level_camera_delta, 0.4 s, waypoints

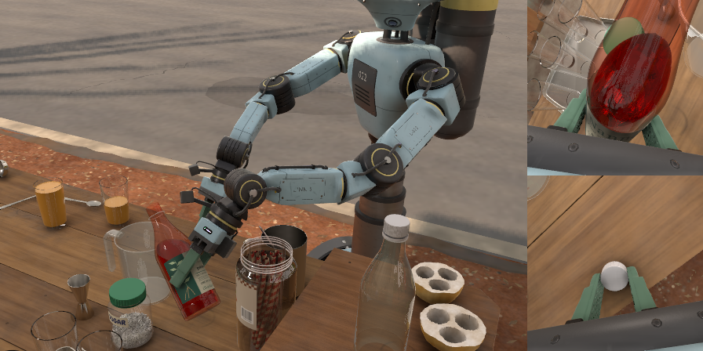R -145 736 1189, -33 86 -39, -59 13 80, 33. L -146 622 815, -55 72 -41, 16 58 80, 62. Camera 758, 0 44 90, 100 -1 0

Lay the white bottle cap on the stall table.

R501511501500500499490 L499499500500500500491
